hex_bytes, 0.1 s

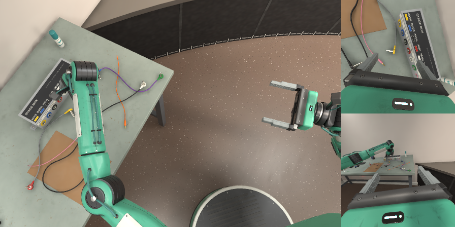R 291 713 266, -95 7 30, 29 -5 95, 110. L -387 871 338, -52 85 -10, -52 -23 82, 110. Camera 959, -1 95 31, 100 1 0

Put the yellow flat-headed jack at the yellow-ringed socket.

8008008008008008000008057F78168008008005D1
